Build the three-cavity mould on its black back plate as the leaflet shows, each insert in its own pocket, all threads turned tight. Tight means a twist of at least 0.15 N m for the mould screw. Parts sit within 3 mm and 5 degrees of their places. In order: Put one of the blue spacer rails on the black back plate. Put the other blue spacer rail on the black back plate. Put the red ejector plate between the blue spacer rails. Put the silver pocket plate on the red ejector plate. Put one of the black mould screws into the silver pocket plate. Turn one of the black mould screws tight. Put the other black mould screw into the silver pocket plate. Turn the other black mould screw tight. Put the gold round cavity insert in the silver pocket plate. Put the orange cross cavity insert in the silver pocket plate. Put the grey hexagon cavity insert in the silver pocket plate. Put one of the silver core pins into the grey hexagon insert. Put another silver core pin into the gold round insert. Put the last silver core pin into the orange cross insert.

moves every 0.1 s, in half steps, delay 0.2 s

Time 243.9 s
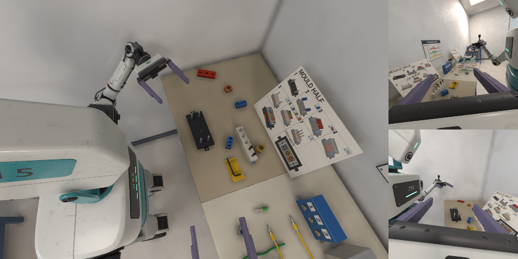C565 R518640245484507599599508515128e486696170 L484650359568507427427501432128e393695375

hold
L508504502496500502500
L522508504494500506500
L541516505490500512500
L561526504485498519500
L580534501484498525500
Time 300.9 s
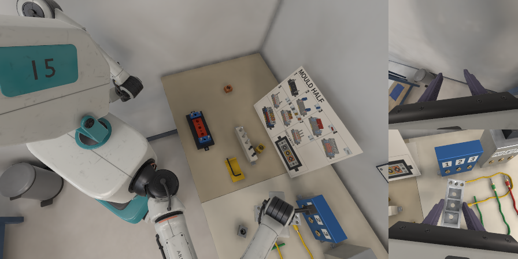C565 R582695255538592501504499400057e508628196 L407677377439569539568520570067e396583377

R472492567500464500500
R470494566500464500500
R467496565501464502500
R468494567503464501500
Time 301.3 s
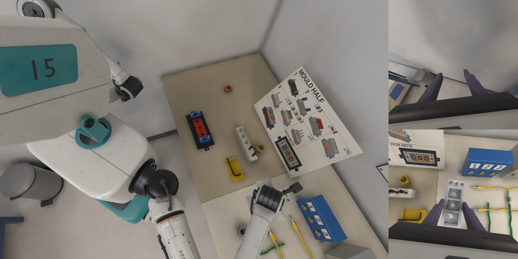C565 R577694268537592510528499404057e512630198 L407677377439569539568520570067e396583377

R468494567502464499500
R465496566500464500500e531514515
R465496566500464500500
R463496567502464499500
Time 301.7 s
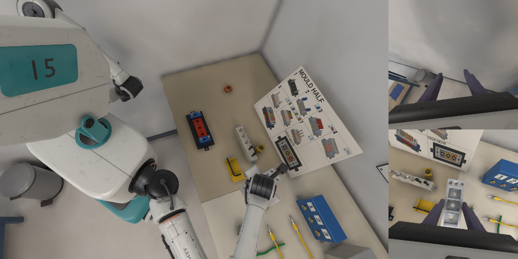C565 R569693284532593521557499418057e518632201 L407677377439569539568520570067e396584377

R462496565502464499500
R462496565500464500500
R461498566501464502500
R459498567501464502500
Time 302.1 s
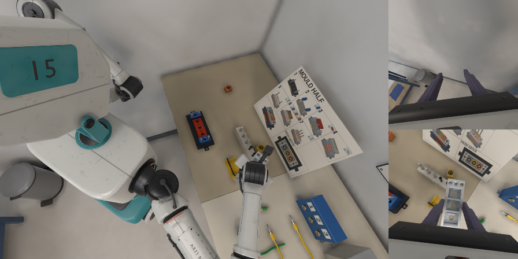C565 R562693297526592528575499434057e527634206 L407677377439569539568520570067e395584377

R459498567502464499500
R458498566502464499500
R455498565500464500500
R453500566500464500500
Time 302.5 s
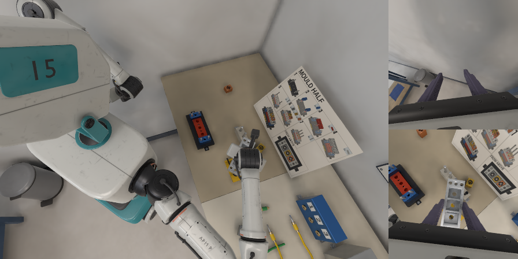C565 R553693312517592534590500457057e537637216 L407677377439569539568520570067e395584377

R452500567503464501500
R449500566503464501500
R446500565500464500500
R444502566500464500500
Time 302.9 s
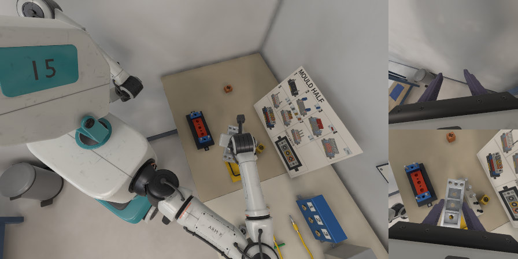C565 R543694327506592538599500484057e547641229 L407677377439569539568520570067e396584377

R437502565502464499500e531518579
R430504564502464499500e525514582
R421506560503466501500e518516590
R418510550501470502500e512518586
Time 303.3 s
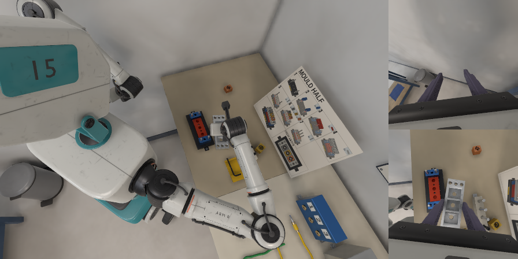C565 R527695343495592538599499515057e554646248 L407677377439569539568520570067e396583377

R448504530500482500500e506508554
R482498509e502502517
Re501500497
hold
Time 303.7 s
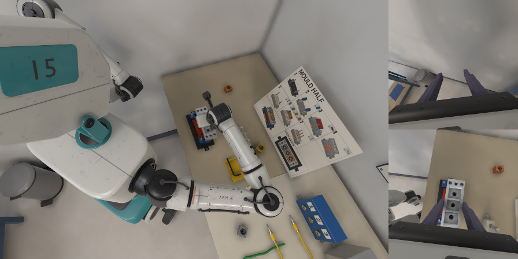C565 R516696351489593536596500530057e556648260 L407677377439569539568520570067e396584377

hold
R477504503500498500500
R458510506500496500500
R469512505
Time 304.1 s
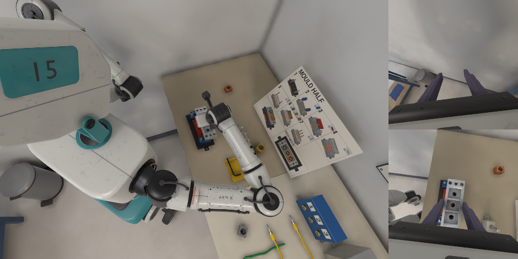C565 R516696351489592537596500529057e556649261 L407677377439569539568520570067e395584377

R489510501501498502500
R500508500
hold
hold
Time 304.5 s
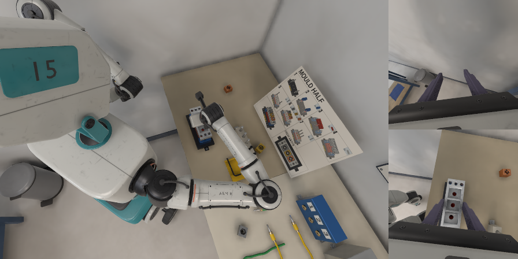C565 R510700352488592536595500532057e556650263 L407677377439569539568520570067e395584377

hold
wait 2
R499502498
R499506498501500497500
R499508498
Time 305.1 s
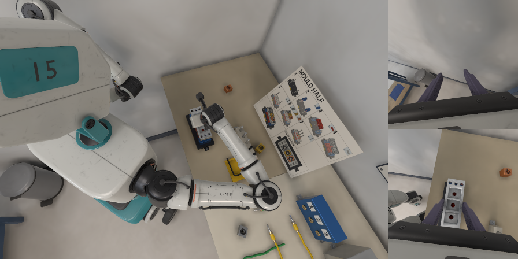C565 R510700352488592537595500532057e556650263 L407677377439569539568520570067e395584377

R499510498500500500500
R499510498
R500508500
R500508500
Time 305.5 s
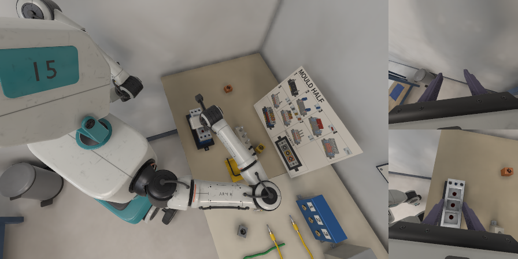C565 R510703352488592537595500532057e556651263 L407677377439569539568520570067e395584377

R500510500
R500510500
R500508500
R500508500
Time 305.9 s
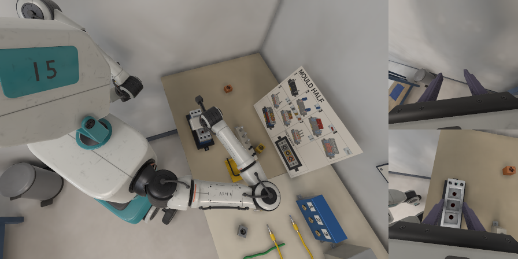C565 R510705352488592537595499532057e556652263 L407677377439569539568520570067e395584377

R500510500
R502508499
R502508499
R500498500
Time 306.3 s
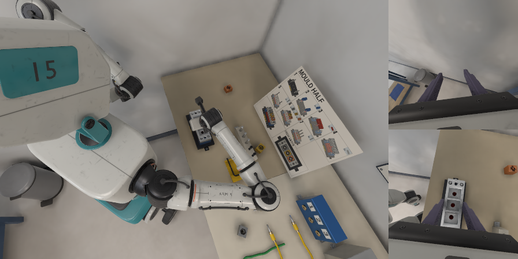C565 R510706352488592537595500532057e556652263 L406677377439569539568520570067e395584377

hold
hold
hold
hold
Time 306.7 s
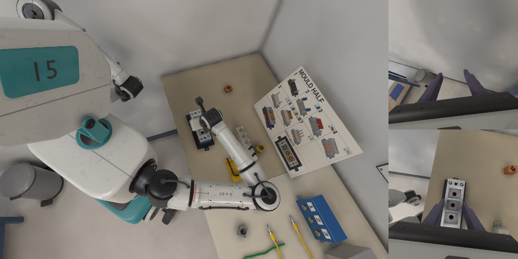C565 R510706352488592537595500532057e556653263 L407677377439569539568520570067e395584377

hold
R500500500500500500510
hold
hold
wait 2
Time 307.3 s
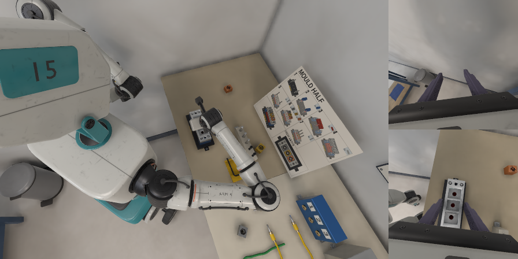C565 R510706352488592537595500532067e556652263 L407677377439569539568520570067e395584377

hold
R499482498
R504466498
R523462488495506498500
R547466477492512498500
R569474468487518498500
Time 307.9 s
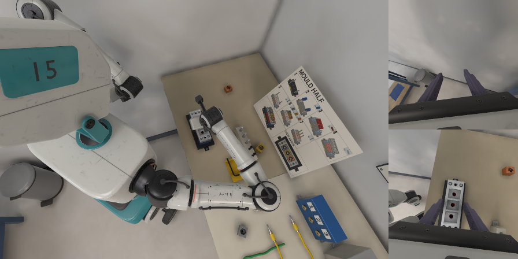C565 R511701351489592536595499531067e556650262 L407677377439569539568520570067e395584377

R585482459485520497500
R590488456482522496500
R590492456482522496462
R590496456483522498500
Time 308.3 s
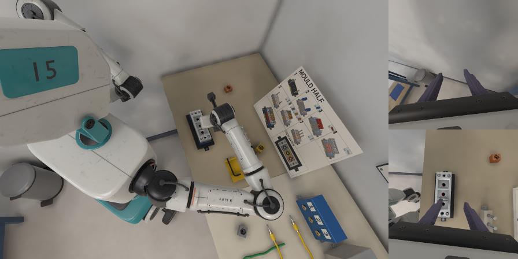C565 R527696343495596528598500518067e555647255 L407677377439569539568520570067e395584377

R590498456483524498500
R590498456481524499500
R588500457481522499500
R588502457484522500500
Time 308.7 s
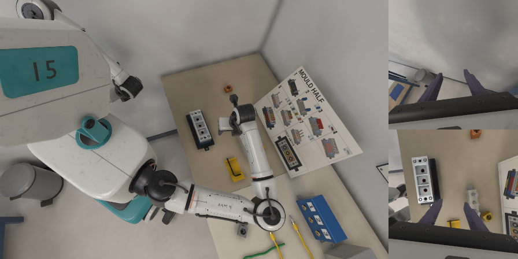C565 R549695332500599514600500498047e554646250 L407677377439569539568520570067e395584377

R587506458484522500500
R570510465487516500500e502494504
R547514477490512498500
R524514490495506498500
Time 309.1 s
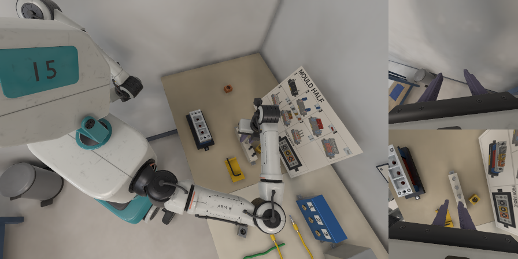C565 R567696323499600502599501483029e554645250 L407677377439569539568520570067e395584377

R507514496
R503510501
hold
hold
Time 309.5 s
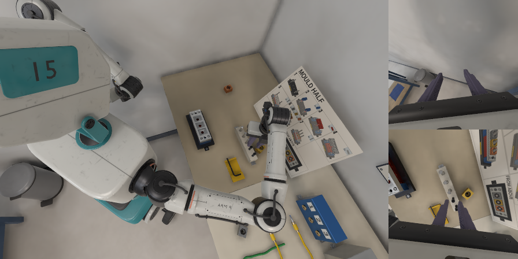C565 R570699322500600500598500480029e554646250 L407677377439569539568520570067e395584377

hold
R498508501
R498516501
R501520502
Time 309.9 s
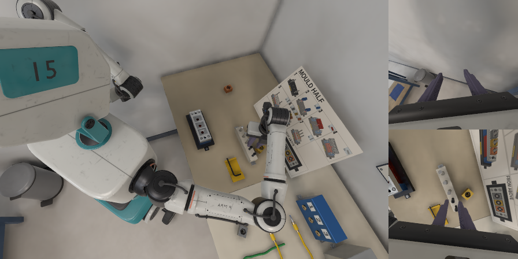C565 R570700322500600500598500480029e554646250 L407677377439569539568520570067e395584377

R501520502
R500518500
R500514500502502499470
R500510500
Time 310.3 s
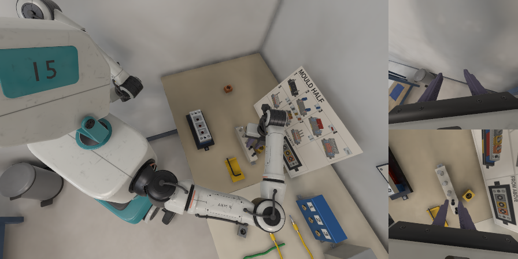C565 R570704322500600500598500480029e554647250 L407677377439569539568520570067e395584377

R500508500500500500500
hold
hold
hold
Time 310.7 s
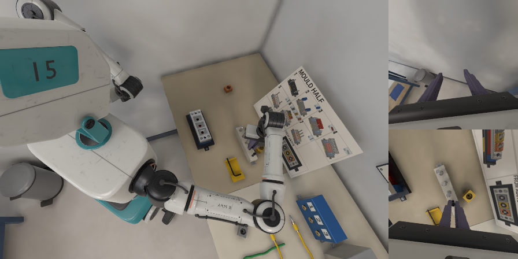C565 R570706322501600500598499480011e554647249 L407677377439569539568520570067e395584377

hold
R500490500
R500476500
R500458500
R494448501500502500500
R476444506500506500500
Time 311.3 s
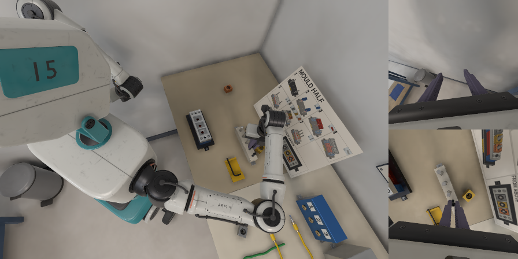C565 R570701322500600500598500480010e554646250 L407677377439569539568520570067e395584377

R454444511500512500500
R429456515500520500500
R412468518500524500500
R404478520498526501500
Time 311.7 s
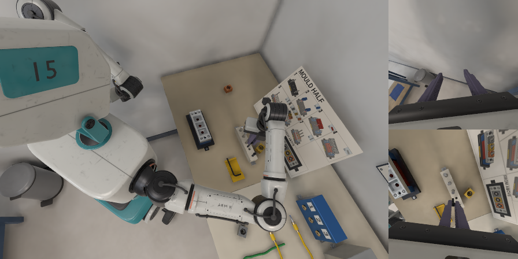C565 R561689324501600501596499470010e555644252 L407677377439569539568520570067e395584377

R402486520499526503500e506492537
R403492522499528503500e505492543
R402494520501528502500e504496550
R400500521501528502500e502486551 Le499500498
